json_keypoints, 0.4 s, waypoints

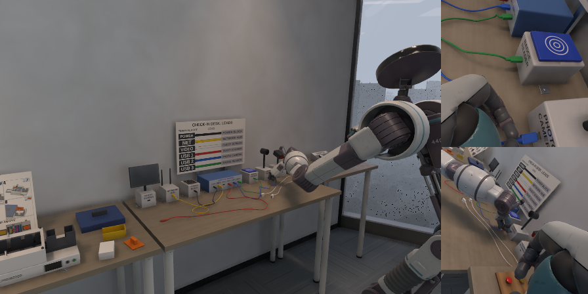R 593 -492 1087, 16 11 -98, 60 78 18, 9, tips 24 37 133, 26 80 135, 8 54 93. L 934 -50 834, 63 -37 -68, 0 -88 48, 0, tips 23 -46 134, 28 -65 136, 9 -55 80. Base. Camera -478 1378 1425, 81 -55 -18, -56 -83 0
{"right": {"points": [574.0, -505.3, 1204.8, 584.0, -503.7, 1084.3, 601.6, -480.7, 1089.6], "thumb": [24.3, 37.3, 132.8], "index": [26.0, 79.8, 135.1], "middle": [8.5, 54.4, 93.0]}, "left": {"points": [859.0, -5.9, 916.1, 934.3, -59.2, 838.7, 934.2, -41.6, 829.1], "thumb": [22.8, -46.1, 133.6], "index": [27.7, -64.7, 136.2], "middle": [8.8, -55.4, 80.2]}, "base": [0.0, 0.0, 0.000]}

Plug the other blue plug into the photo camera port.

{"right": {"points": [574.3, -505.3, 1204.5, 584.4, -503.7, 1084.1, 601.8, -480.8, 1089.4], "thumb": [24.3, 37.0, 133.2], "index": [26.3, 79.8, 134.7], "middle": [8.5, 54.5, 93.1]}, "left": {"points": [862.8, -6.0, 915.6, 938.1, -59.5, 838.4, 938.1, -41.5, 828.5], "thumb": [24.8, -55.1, 129.4], "index": [29.7, -55.7, 131.0], "middle": [8.8, -55.3, 78.9]}}
